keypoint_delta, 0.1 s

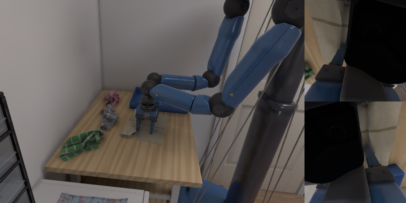R 23 569 950, -4 100 0, -98 -4 21, 58. L 0 569 837, -4 100 1, 98 4 -21, 58. Base. Camera 583, 3 44 90, 100 -6 0

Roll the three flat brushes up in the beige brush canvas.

R503502499504501500495500501 L502502498505501500497501502 B500500500
